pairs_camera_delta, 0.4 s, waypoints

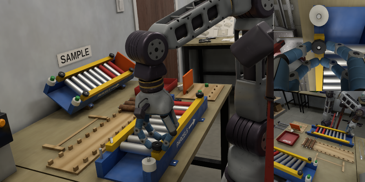R 59 131 718, 15 92 37, -89 -4 45, 24, tips 18 -21 147, 18 19 146, -18 8 143, -18 -7 143. Camera 434, -10 -95 -30

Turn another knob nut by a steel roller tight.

position x=+9 y=+2 z=-11 rotation rx=+5.5 ry=+50.6 rz=+16.1 grip=-15 thumb thumb_x=+0 thumb_y=+10 thumb_z=-3 index index_x=+0 index_y=-11 index_z=-4 middle middle_x=+0 middle_y=+0 middle_z=+0 ring ring_x=+0 ring_y=+0 ring_z=+0
